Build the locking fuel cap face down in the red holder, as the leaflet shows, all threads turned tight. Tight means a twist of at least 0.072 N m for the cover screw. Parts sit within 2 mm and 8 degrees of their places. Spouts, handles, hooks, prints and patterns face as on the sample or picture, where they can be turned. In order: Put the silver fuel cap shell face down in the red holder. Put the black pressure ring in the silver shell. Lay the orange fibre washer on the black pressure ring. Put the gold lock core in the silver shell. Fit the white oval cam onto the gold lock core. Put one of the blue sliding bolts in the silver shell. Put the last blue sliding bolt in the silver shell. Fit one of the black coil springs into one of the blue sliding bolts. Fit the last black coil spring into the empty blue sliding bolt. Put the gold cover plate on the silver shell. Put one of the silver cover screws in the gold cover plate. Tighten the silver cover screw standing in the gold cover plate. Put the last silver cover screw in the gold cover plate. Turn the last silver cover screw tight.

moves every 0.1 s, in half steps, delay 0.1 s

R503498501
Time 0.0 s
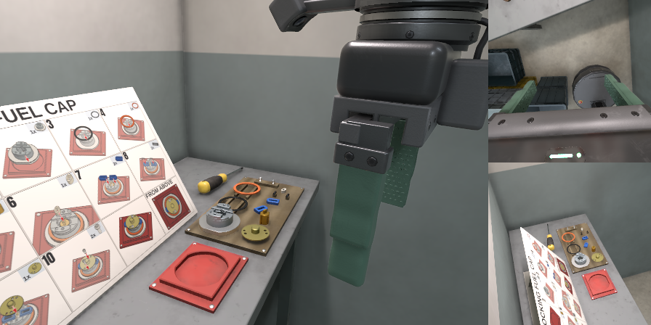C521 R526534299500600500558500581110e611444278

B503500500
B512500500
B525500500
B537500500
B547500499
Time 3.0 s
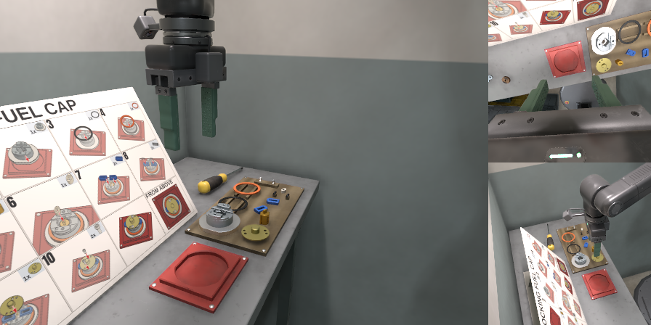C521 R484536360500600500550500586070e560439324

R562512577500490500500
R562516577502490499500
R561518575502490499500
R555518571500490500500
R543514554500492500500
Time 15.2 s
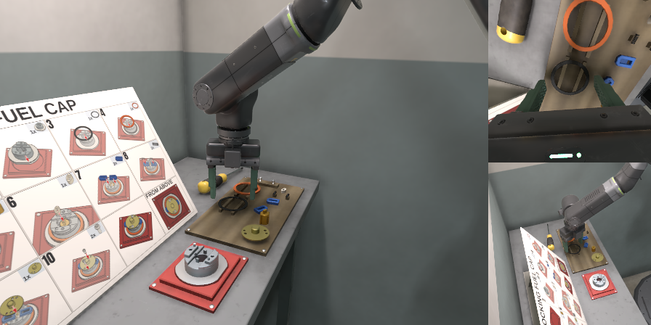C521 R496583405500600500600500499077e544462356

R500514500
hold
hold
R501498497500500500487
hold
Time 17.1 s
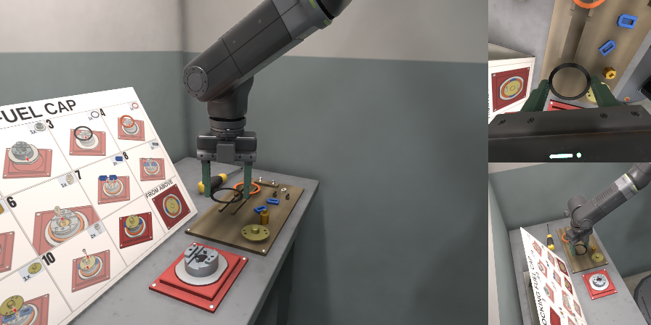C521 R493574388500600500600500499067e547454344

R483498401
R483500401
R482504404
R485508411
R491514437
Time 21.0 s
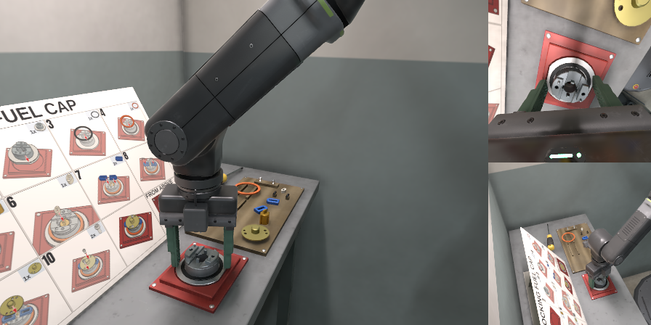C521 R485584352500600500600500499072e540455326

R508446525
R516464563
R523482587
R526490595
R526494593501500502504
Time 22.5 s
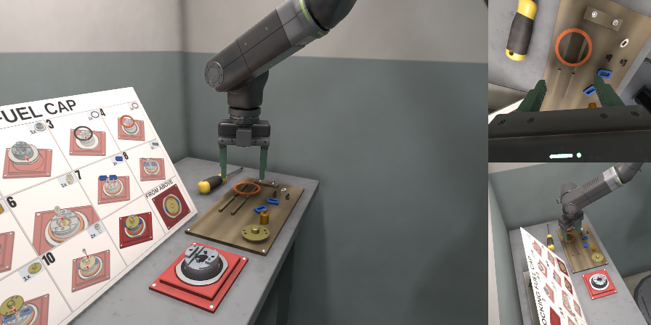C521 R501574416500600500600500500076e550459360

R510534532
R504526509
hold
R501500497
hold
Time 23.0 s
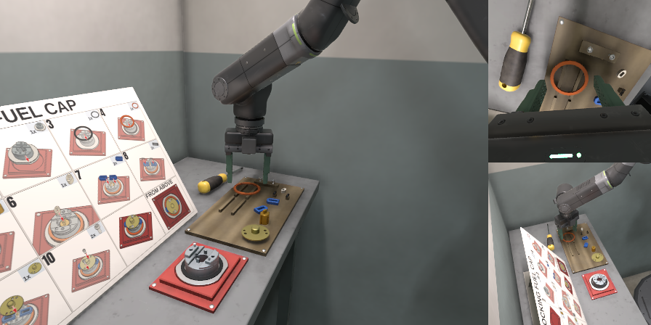C521 R504582425500600500600500500076e548466367

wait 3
R501498497
hold
hold
R501510497
R501520497500502500500
R499522498
R500516500
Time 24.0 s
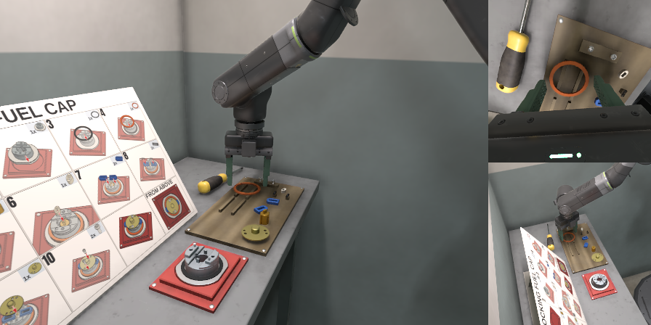C521 R504584425500600500600500500076e547467367

R502508499
hold
hold
R501498497500500500487
hold
hold
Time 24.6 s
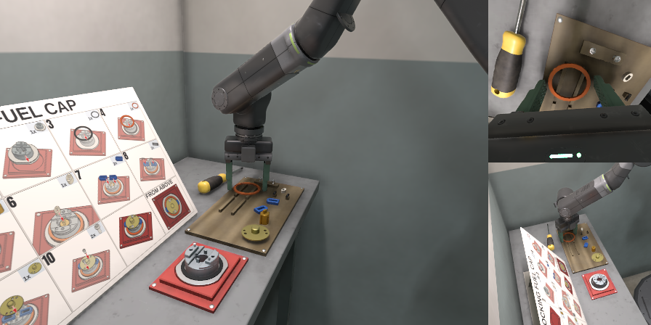C521 R504587425500600500600500499076e547468368

hold
hold
hold
R501482497
R499464492
R494450468
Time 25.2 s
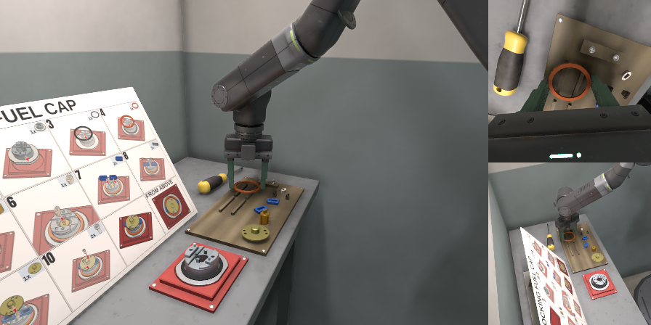C521 R504585425500600500600500499067e547467367

R488446442
R480456422
R478474410
R478488404
R478494404
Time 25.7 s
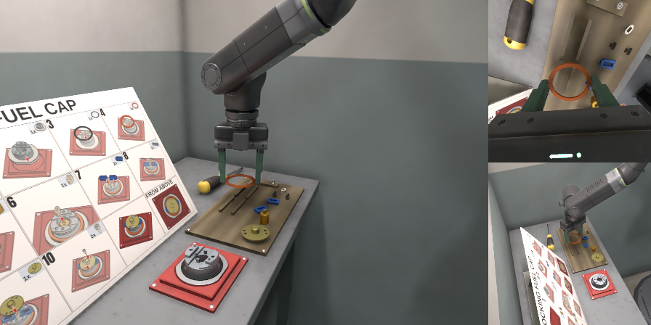C521 R499574406500600501600500499067e549457355

R478498404
R477498404
R479498403
R477498404
R477500404
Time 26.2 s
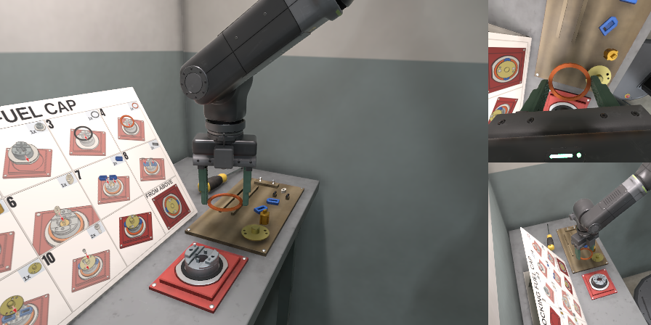C521 R492573379500600501600500499067e547452340

R478502405
R479504407
R481506413
R487514439
R494518468
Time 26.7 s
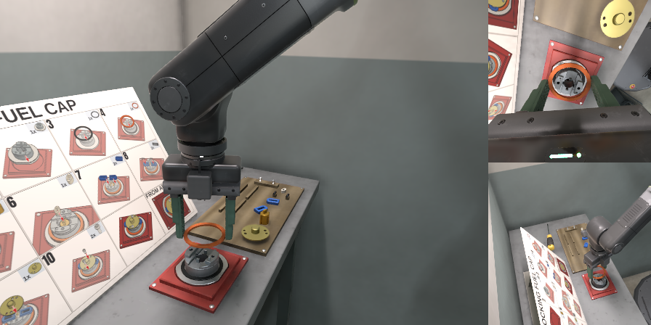C521 R486575354500600501600500499067e545450327

R498512490
R501504497
hold
hold
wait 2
R503498503
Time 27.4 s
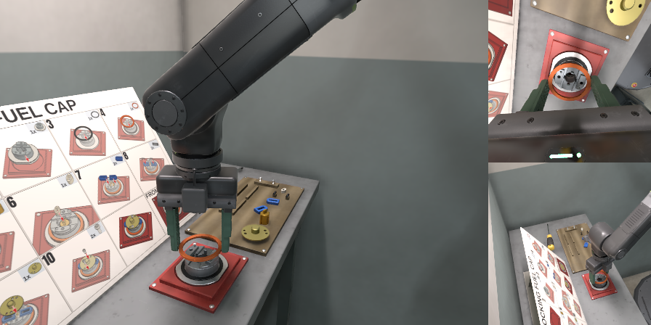C521 R485578351500600500600500499067e543451325

hold
hold
hold
R504506499
R504514499
R503514501
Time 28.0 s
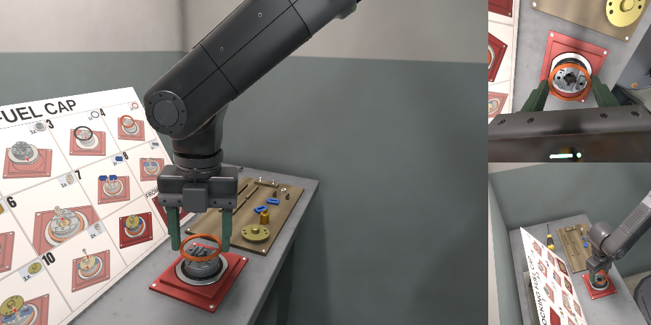C521 R486578352500600500600500499067e543452325

R503514501
R502518499
R502524499
R502522499
R503516501
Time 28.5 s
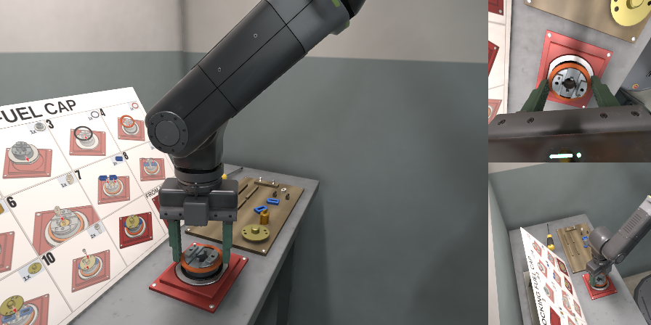C521 R486584352500600500600500499067e540454325

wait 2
R502502499
hold
R502502499500500500510
R502502499500500500505
hold
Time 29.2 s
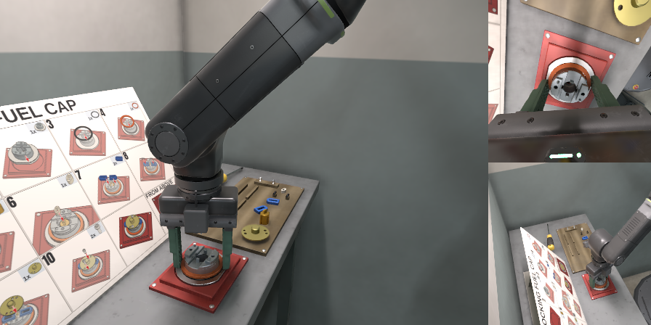C521 R486586352501600500600499500067e539456326

hold
R503494501
R503480501
R503464501499502503500
R506450504499508503500
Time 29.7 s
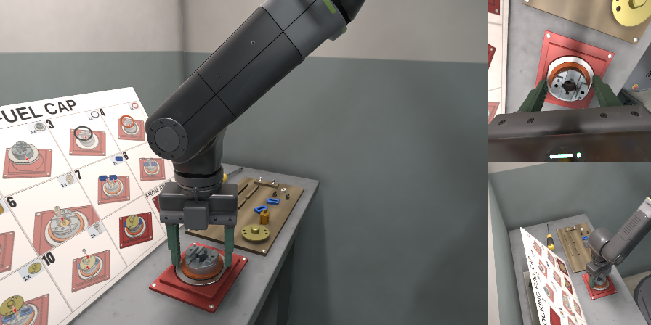C521 R486584352500600500600500499072e539455326

R514442514500518500500
R530450540500532500500
R549464565500544500460
R558480578500550500460
R559490580500552500460
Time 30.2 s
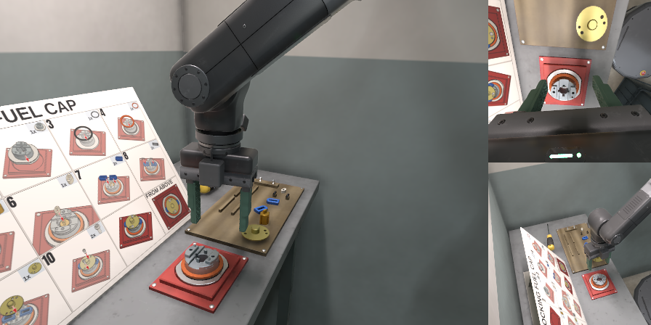C521 R493571362499600500596501471072e549447329

R559498580500552500500
R559500580500552500500
R558504576502550499460
R552508568501544497476
R537514546499532498500
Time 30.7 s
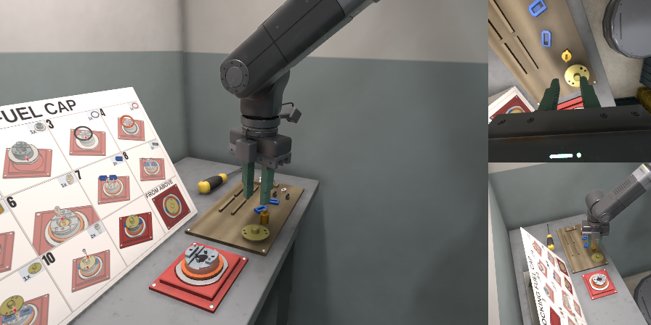C521 R509572384500600500571500429028e556445340

R520518524500520500500
R507512508
R502504499502502499500
hold
hold
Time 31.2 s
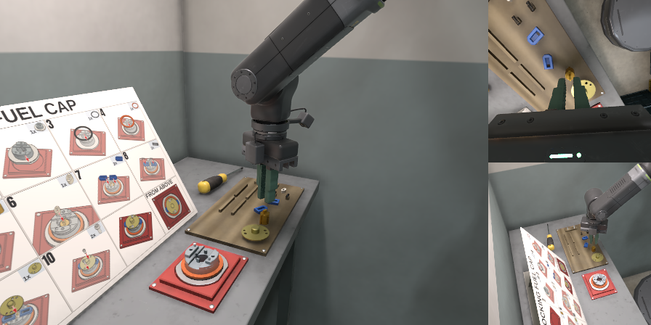C521 R513575389500600500561500421012e556447345

hold
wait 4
R501514497
R501528497
R500530500
R500522500
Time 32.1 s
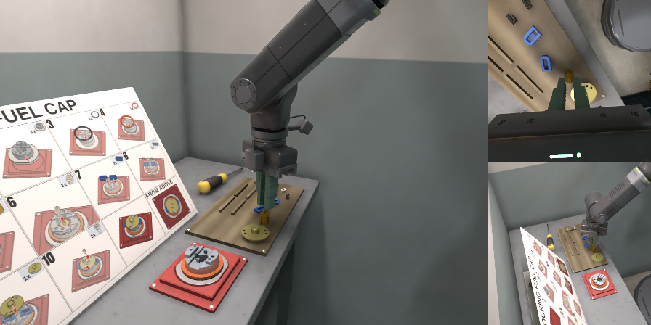C521 R513579389500600500561500421012e554449346

hold
R502502499
R502498499501500502488
hold
hold
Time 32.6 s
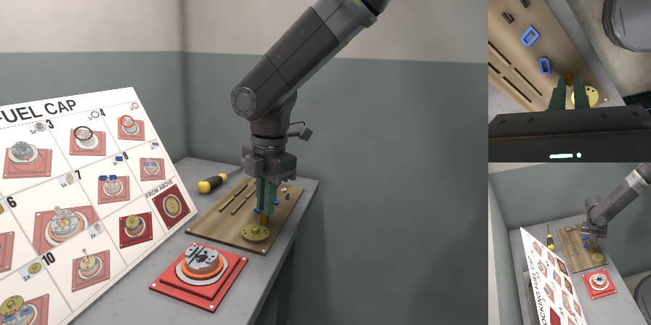C521 R513581389500600500561500421011e553450347

R502500499
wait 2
R502482499500494500500
R501466497500484500500
R496454489500464500500
R488452479500446500500
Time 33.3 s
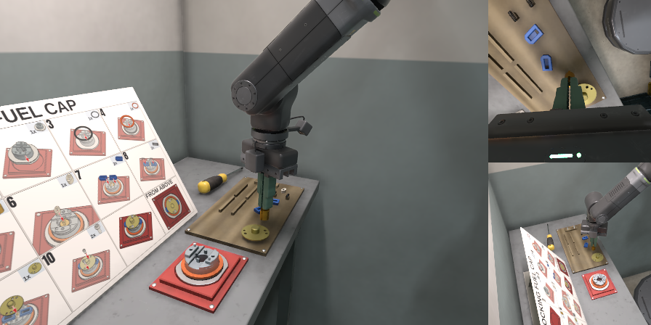C521 R513578389500600500565500424003e555448346

R479460469500440500500
R473470463500438500500
R470478456500438500500
R469484454500438500500
R469490454500438500500
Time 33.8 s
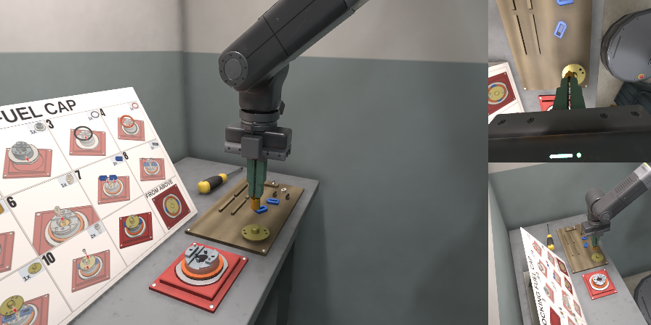C521 R506568380500600500596500471003e557444338

R469494454500438500500
R467498455500438500500
R467498455500438500500
R469498454498438501500
R469500454498438501500
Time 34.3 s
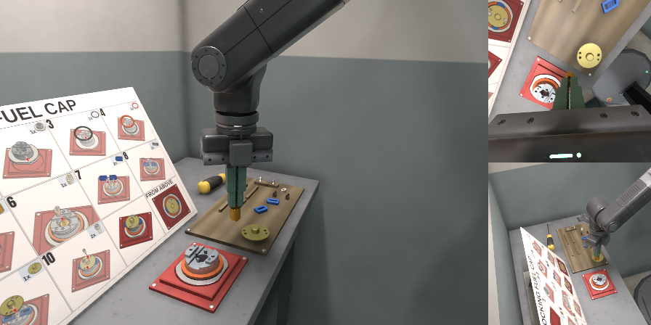C521 R497567367500600500595500530003e554444332

R469502454500438500500
R469504454500438500500
R470508456500438500500
R471512460501440502500
R484520474501452502500
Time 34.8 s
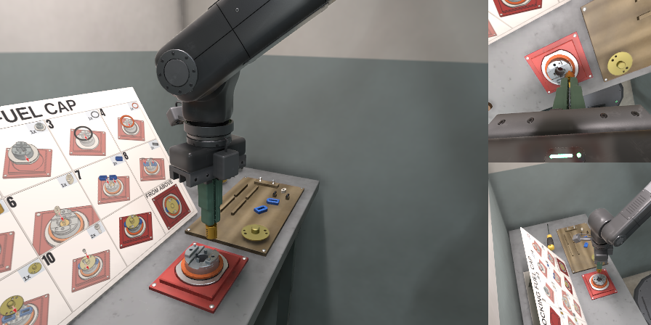C521 R488568355500600500561500579003e549447326

R497526493500468500500
R503516501498484501500
R503504501
hold
R502498499500500500500
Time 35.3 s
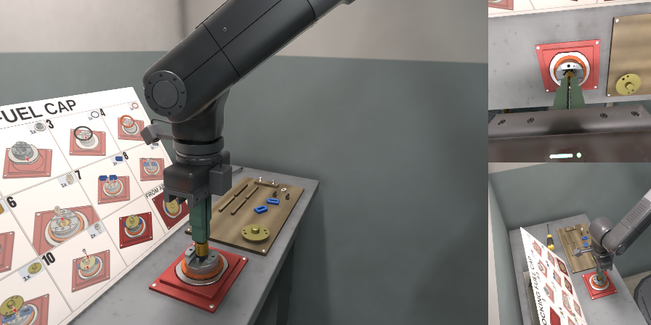C521 R486573352500600500538500592003e546449324

hold
R502502499500498500500
R502508499500496500500
R502512499
R502512499
R503516501
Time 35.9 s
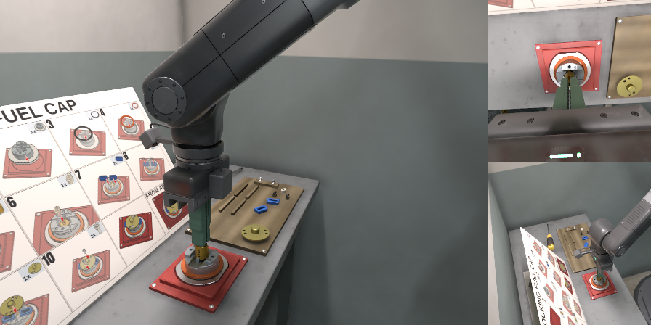C521 R486575351500600500536500593003e545450325

R503520501
R503520501
R502514499
R502506499
hold
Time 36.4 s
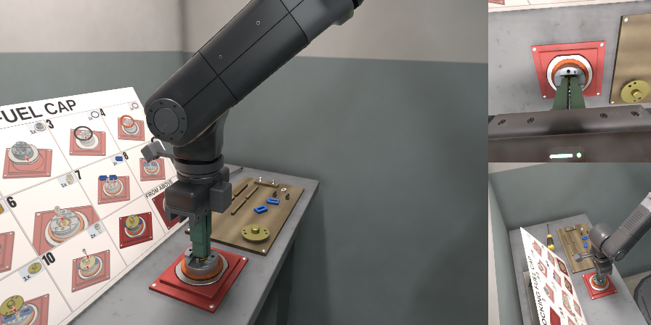C521 R486580351500600500536500593003e542453325

hold
R503500501500500500510
R503500501500500500505
R503490501500498500500
R503472501500494500500
R512464519500486500500
R530470550500476500500
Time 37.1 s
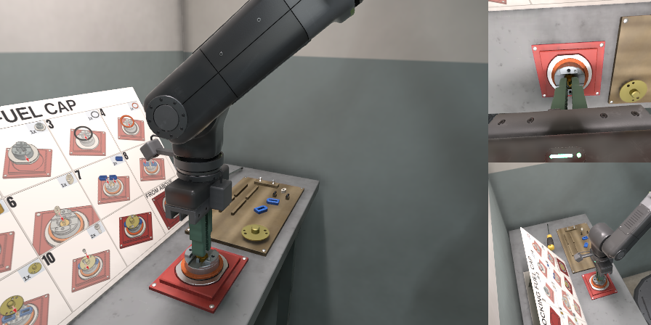C521 R486578351500600500534500594013e543451325

R544480573500468500500
R549488582500464500500
R549494582500464500512
R547498583500464500500
R547498583503462501500
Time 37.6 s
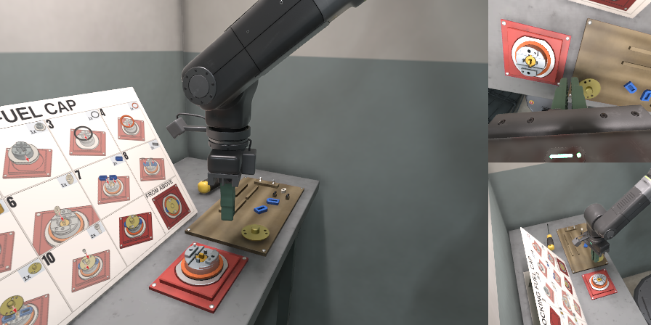C521 R496573370500600499505501600006e550448335

R547498583503462501500
R547498583502464499500
R547500583500464500500
R547500583500464500500
R549498582502464499500
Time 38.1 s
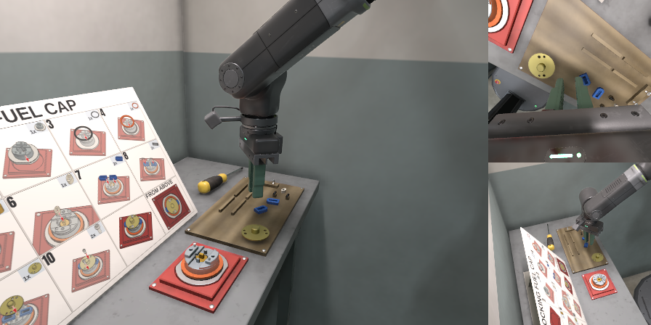C521 R509573393499600500470500595018e555448347

R546500581502464499500
R546502581502464499500
R546508581500464500500
R545518577500464500500
R536528559502470499500
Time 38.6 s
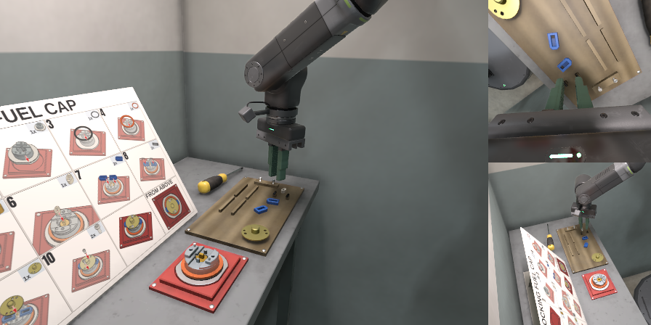C521 R522574416500600499439500580018e560452361

R519532531502478499500
R508524510502488499500
R503510501
hold
hold
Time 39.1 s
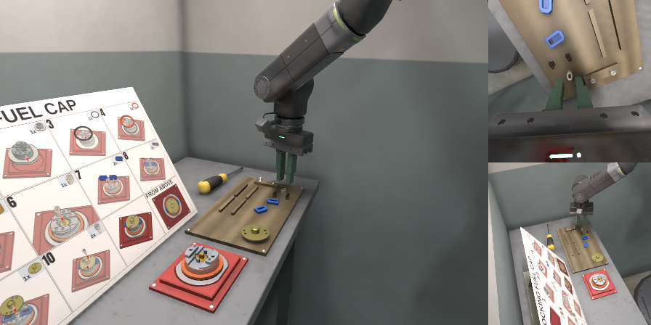C521 R527581425500600500426500568018e560457368

hold
R499514496
R499528496
R501528497
R501520497
R501510497
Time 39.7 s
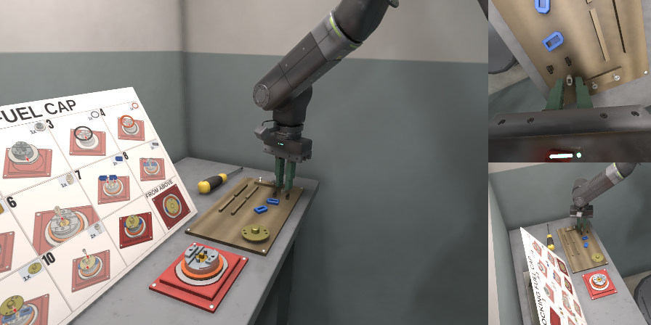C521 R526585425500600500427500568018e558459369

hold
hold
R502500499500498500491
hold
hold
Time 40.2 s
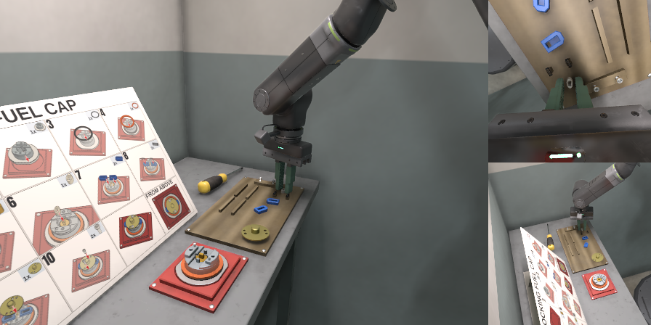C521 R527587425500600500426500567018e557460370

hold
hold
hold
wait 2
R501480497500504500500
R497460493500508500500
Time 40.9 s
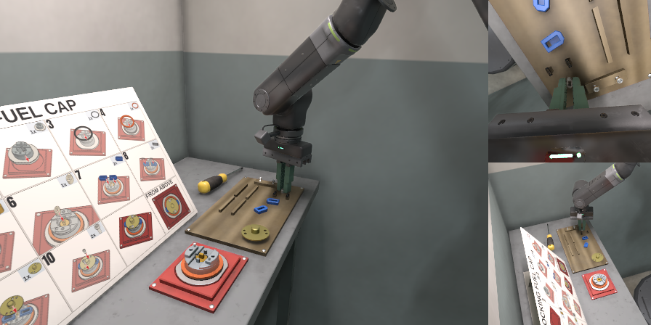C521 R527587425500600500426500568009e557460370

R487446473501520502500
R474446450500532500500
R464458430500536500500
R456476420500536500500
R454488415500536500500
